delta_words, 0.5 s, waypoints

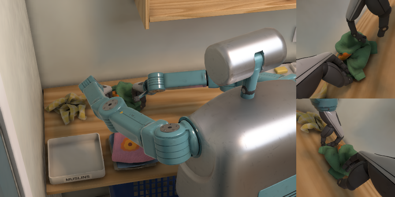R -28 1190 1397, -3 100 6, -47 -7 88, 33, tips 15 23 124, 21 71 125, 4 71 125. L -168 1218 1410, 1 100 5, -28 5 -96, 10, tips 15 -33 125, 21 -58 126, 4 -57 126. Base. Camera 1234, 1 64 77, 100 -1 0

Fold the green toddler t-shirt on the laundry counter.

R right 4 up 1 near 8 ccw 11 open 1t500500500i499500500m500500500 L down 3 away 3 tipaway 0 close 10t500487500i500511499m500511499 B500500500
